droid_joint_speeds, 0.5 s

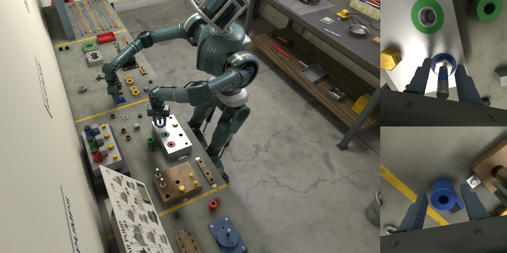R joints 71 32 -80 63 -104 83 -121, 575 -243 34, 0 0 -100, -47 -88 0, 52. L joints 105 23 -126 103 100 -59 132, 429 96 73, -1 1 -100, 87 -50 -1, 38. Torso joints 443. Base. Camera 729 1041 1160, -30 -59 -75, -90 44 1

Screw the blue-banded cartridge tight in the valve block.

[0.00, 0.00, 0.00, 0.00, 0.00, 0.00, 0.00, 0.53, 0.00, 0.00, 0.00, 0.00, 0.00, 0.00, 0.00, 1.00, 0.000, 0.000, 0.000, 0.000]
